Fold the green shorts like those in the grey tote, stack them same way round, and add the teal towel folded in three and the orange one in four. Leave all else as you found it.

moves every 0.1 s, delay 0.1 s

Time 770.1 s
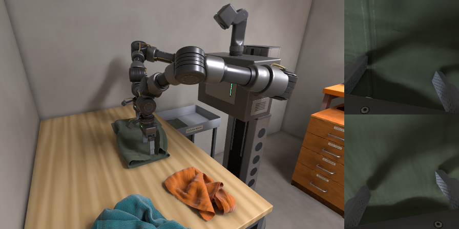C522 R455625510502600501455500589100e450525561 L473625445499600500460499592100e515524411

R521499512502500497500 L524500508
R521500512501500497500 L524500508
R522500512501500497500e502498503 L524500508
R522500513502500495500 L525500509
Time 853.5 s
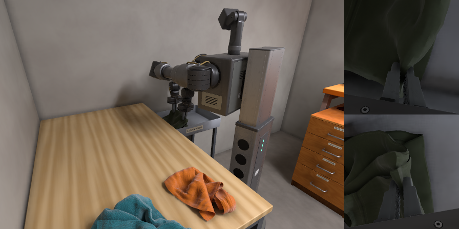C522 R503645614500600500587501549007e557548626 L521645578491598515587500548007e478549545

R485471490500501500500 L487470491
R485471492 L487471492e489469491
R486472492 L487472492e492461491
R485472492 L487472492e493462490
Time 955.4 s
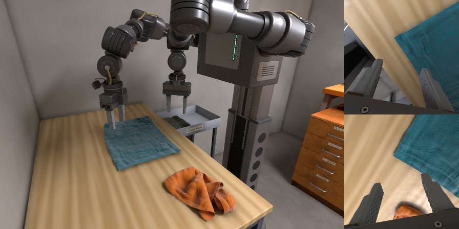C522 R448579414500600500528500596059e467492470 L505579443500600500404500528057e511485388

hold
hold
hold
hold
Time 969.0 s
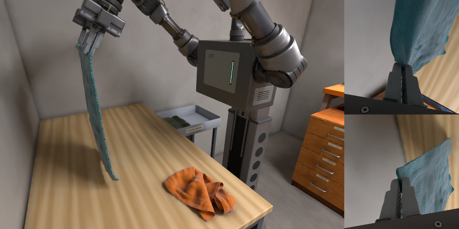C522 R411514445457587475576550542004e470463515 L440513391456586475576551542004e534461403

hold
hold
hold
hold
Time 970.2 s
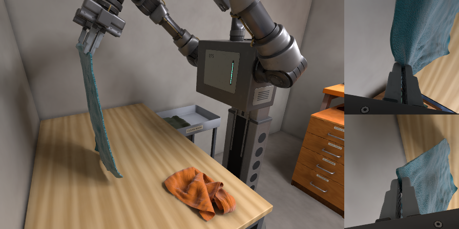C522 R411514445457587475576550542004e470463516 L440513392456586475575551542004e534461403

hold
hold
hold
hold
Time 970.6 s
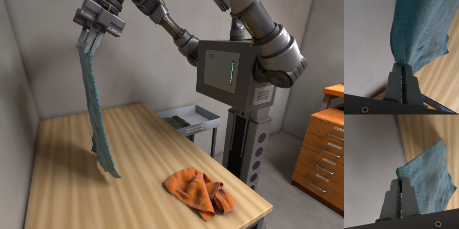C522 R411514445457587475576550542004e470463516 L440513392456586475576551542004e534461403

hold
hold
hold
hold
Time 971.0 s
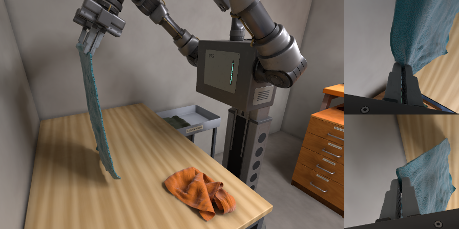C522 R411514445457587475576550542004e470463516 L440513392456586475576551542004e534461403

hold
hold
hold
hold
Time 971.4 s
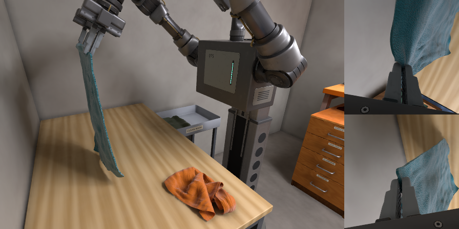C522 R411514445457587475576550542004e470463516 L440513392456586475576551542004e534461403

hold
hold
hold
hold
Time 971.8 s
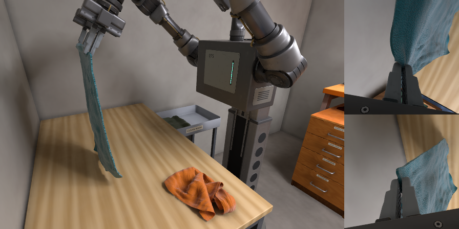C522 R411514445457587475576550542004e470463516 L440513392456586475576551542004e534461403

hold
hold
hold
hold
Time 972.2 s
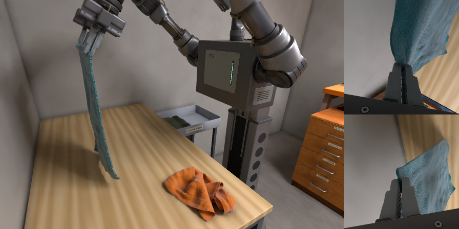C522 R411514445457587475576550542004e470463516 L440513392456586475576551542004e534461403

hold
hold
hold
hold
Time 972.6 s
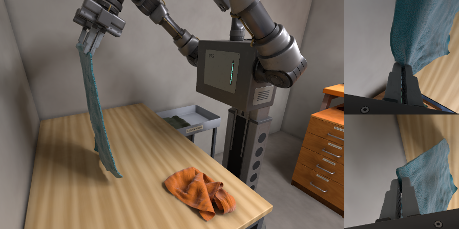C522 R411514445457587475576550542004e470463516 L440513392456586475576551542004e534461403

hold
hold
R494502496500501501500 L494503497
R488505493499501502500 L488506494499500501500e488512497
R487508491499500503500 L487509493499500502500e488513495
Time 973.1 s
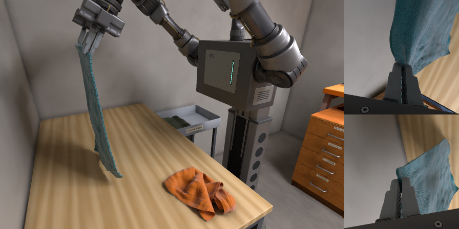C522 R409514444455586475576551541004e469464514 L438514391455586475575551542004e532463403

R489509493499500502500 L489509494498500502500e495509494
R494507495499500502500 L494508496498500502500e498504496
R499505498499501502500 L498506499
R504506502 L504507502
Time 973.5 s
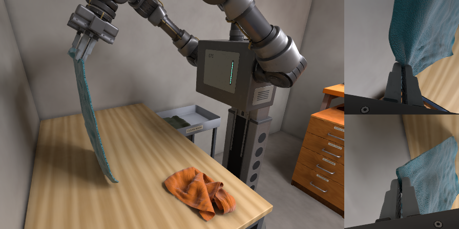C522 R406517441454585474574553541004e468466513 L435518389454585474574553541004e530465402

R508508504501500499500 L508508504501501499500
R512508507501500498500e500497509 L512508506501501498500
R517508509502500497500e501496512 L517508509502500497500
R520508512502500497500e500496514 L521508511501500497500
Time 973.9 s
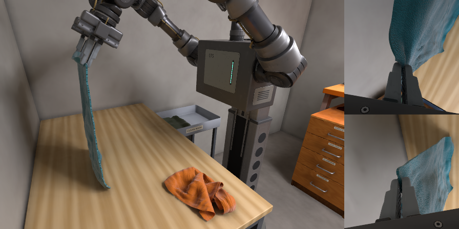C522 R410521444455586476575551541004e467466516 L439521391455586475575551542004e533464398

R521507513502500497500e500497514 L522507513501500497500
R521506513502500496500e500497513 L521506513502500496500
R521506512502500496500e501497511 L521506512503500495500
R521506512502500495500e502496510 L522506511503500495500
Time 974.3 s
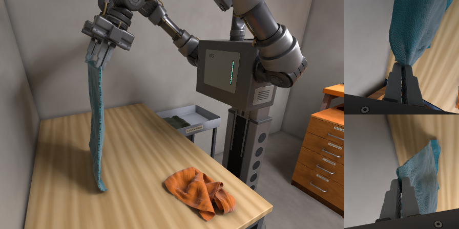C522 R419524449459588478577547543004e467464522 L448524396459589477577546543004e536461395

R522506512503500495500e505493510 L523506512502500495500
R523505513503501495500e507490509 L523506512502500495500
R523506513503501495500e506492509 L523506513502501495500
R522508513503500495500 L522508512503500495500
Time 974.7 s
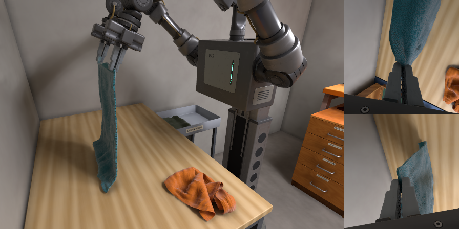C522 R428526453464591481580540544004e469461526 L457526401465592480580540544004e540459393

R520511511503500495500 L520510511503500495500
R519512511503500495500 L519513510503500494500e504498497
R518514511503500495500 L519515510503500494500e504498497
R519515511503500494500 L519515511503500495500
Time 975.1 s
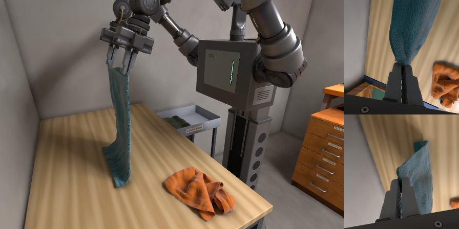C522 R435530457470594484582534545004e469462528 L463531405471594483582534545004e541459391

R519516511503500494500 L519516511503500495500
R519517510503500495500 L519517510503500494500
R519518510503500495500 L519518510503500494500
R520519511504500494500 L520518511503500494500
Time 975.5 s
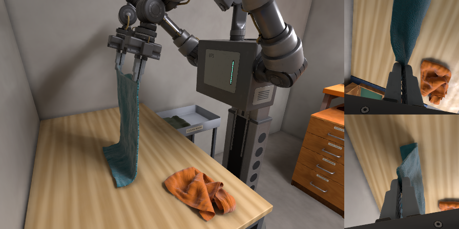C522 R443538462477597488585526546004e466464531 L472538409478597487585525547004e541460388

R521519513504500492500 L522519512504500493500
R523521513504500492500e495506503 L523521513504500492500
R523523513504500492500 L523524512505500492500
R522524513505500492500 L522524513505500492500
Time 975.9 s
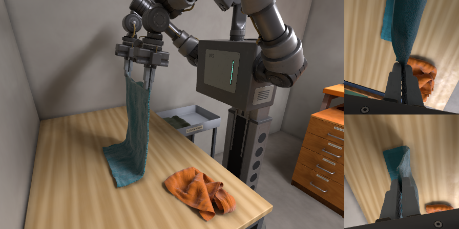C522 R452546467487599493587515548004e464467533 L481546414487599492587515548004e540463384

R523525513505500492500 L523525512505500492500
R522525512505500492500 L523525512504500492500
R522525513504500492500 L523525512504500492500
R521524512504500492500 L521524512504500492500
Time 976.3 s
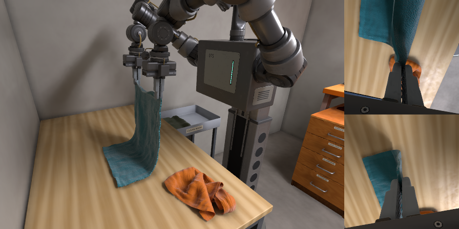C522 R461556472497600499588503548004e460472533 L490557419498600498587503548004e537468380

R521523512504500492500 L520524512504500492500
R519522511504500493500e493511497 L519523511504500493500
R518522510504500493500 L519522510504500493500
R518521510504500494500 L518521509504500494500
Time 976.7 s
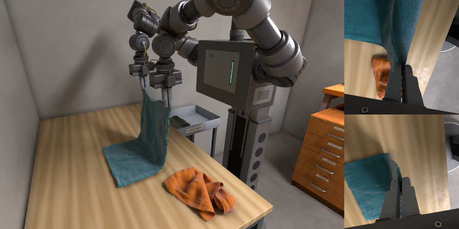C522 R469566476507600504587492548004e457477532 L498566424508600504587492548003e533475377

R518521510504500494500 L518521509504500494500
R517521510503500494500 L517521510503500494500
R517521510503500493500 L517521510503500493500
R516520510504500494500 L516520509503500494500
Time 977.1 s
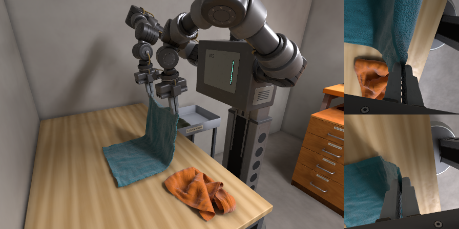C522 R476574480515598508586482547004e453483531 L504575427516598508586482548003e529482375

R516520509504500494500 L516520509504500494500
R516520508504500494500 L516520508504500494500
R515520508503500494500 L515520507504500493500
R514519508503500494500 L515519508503500494500
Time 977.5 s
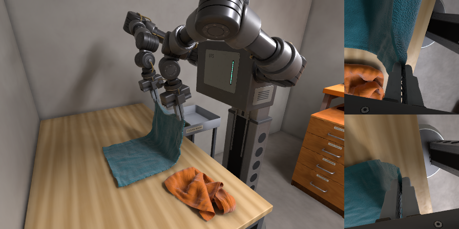C522 R482583483523596513584473546004e450490529 L511583431524596513584473547003e526490373

R513519509503500493500 L514519509503500494500
R514519508504500493500 L514519508503500494500
R513518507504500494500 L512518506504500494500
R508511504 L508511503
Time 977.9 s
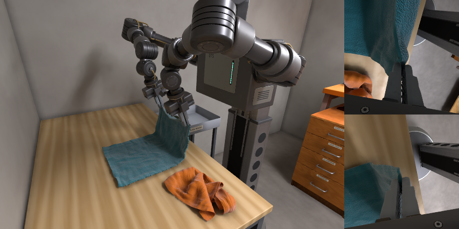C522 R487590486531593518582464545004e447497527 L516590434532593517582464545003e523498372

L503505501501500498500
L501500501
hold
hold
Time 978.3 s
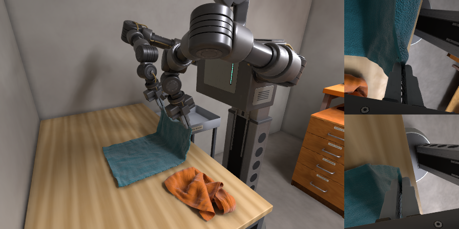C522 R488591487532593518581463545004e447498527 L517591434533593518581462545003e522499372

R500500500500500499500
hold
R500501500 L500501499
R498506498501500499500 L498506497501500499500
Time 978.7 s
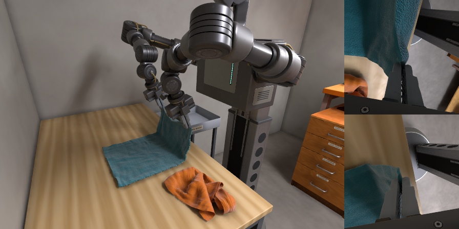C522 R488591487533593518581463545004e446499527 L517592434533593518581462545003e522499372

R496512495502500498500 L496512495
R493515493502500497500 L494515493501500498500
R491515492501500497500 L492514491501501498500
R489514491501500497500 L490513490502500497500
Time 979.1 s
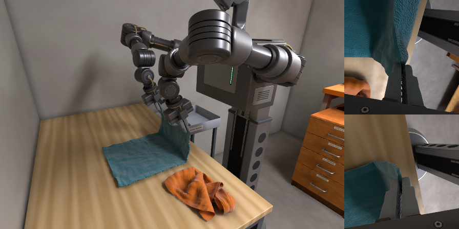C522 R486596485536591520580459544004e446502524 L515596432535592519580460544003e522502371

R488512490502500497500 L488511490502500497500
R486511488502500497500 L485511487502500496500
R483510486502500497500 L483511486502500496500
R482511486502500496500 L482512486502500496500
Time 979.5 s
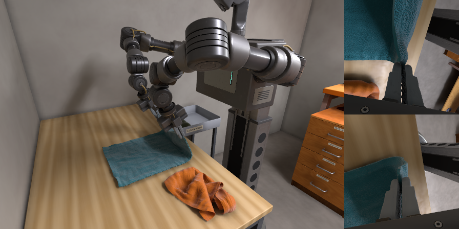C522 R480601480540589522578454543004e445507518 L509601427540589522578455543003e520507372

R482512486502500496500 L482513487502500497500
R482514487502500497500 L482514487502500497500
R483516487502500497500 L483515487501500497500
R483517487502500497500 L483517487501500497500
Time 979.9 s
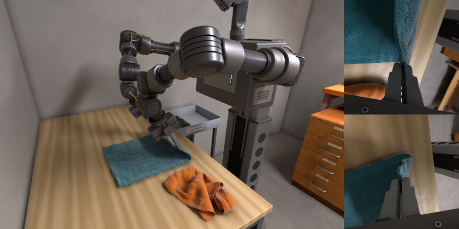C522 R472607474545586524575449542004e446512510 L501607422544587524576450542003e517512375

R483518488502500497500 L483518487501500497500
R483518489501500498500 L484518489502500497500
R486517490501500498500 L486517490502500497500
R488515492501500498500 L488515491
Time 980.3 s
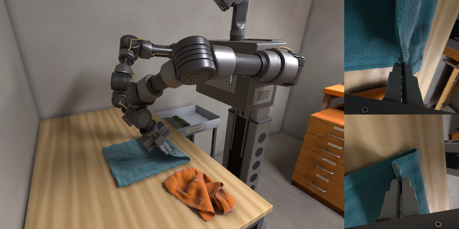C522 R466614470548584526573446540004e448518502 L495614417547584527574446540003e513518380

R490514493501500498500 L490514493500501498500
R491513494501500499500 L491513494
R492512494501500499500 L491512495501500498500
R493511495501500498500 L493512495
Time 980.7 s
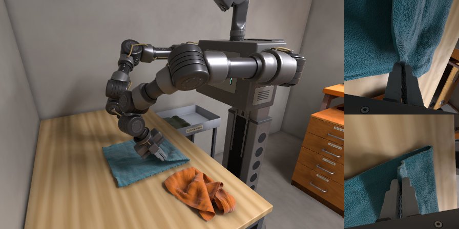C522 R462619467550582527572443540004e450523495 L491619415549583527573444540003e510523386

R493510495 L494511495501500498500e495517511
R495510496501500498500 L495510496501500498500e495516511
R496509498 L496508498e497512511
R498504499501500499500
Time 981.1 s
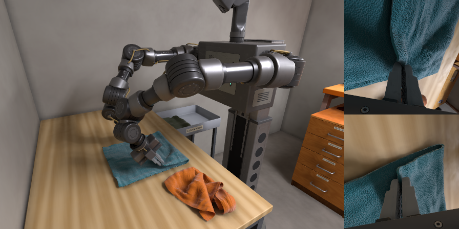C522 R460623465552581528571441539004e452527491 L489623413551581528571442539003e509528390

R500502500
L501501500
hold
hold
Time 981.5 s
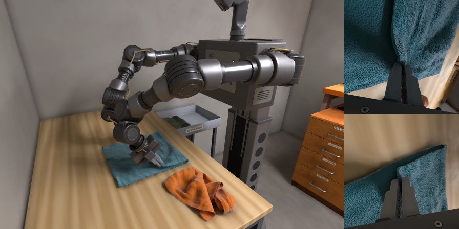C522 R459624465552581528571441539004e453528489 L488624413551581528571442539003e509529391

hold
R500499501500499500510 L500499499500500500510
R500499501500499500508 L500499499500500500508
R499499500
R499499500500500500504 L500499499500500499512
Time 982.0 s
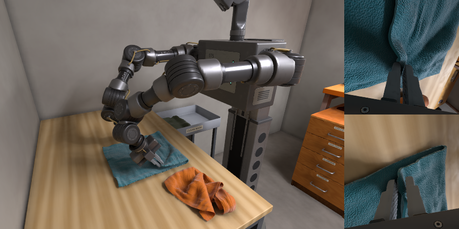C522 R459624466552581529570441539014e453528489 L488624413551581528571442539013e509529391

R498499500 L499499499
R498499500500500500510 L498499499500500499510
R496498499500500501500 L497498498500500500500
R495498498500500501504 L496498496500500501504
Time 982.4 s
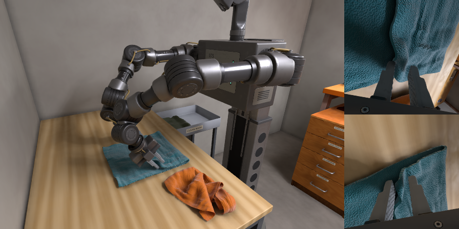C522 R458623465551581529571441539022e453527488 L488623412552581528571441539021e508529393

R492497497499500501500 L494497494499500502500
R490497496499500501504 L491497493499500502504
R488496496499500502500 L490496493
R488495495499501503503 L489495493499500502504
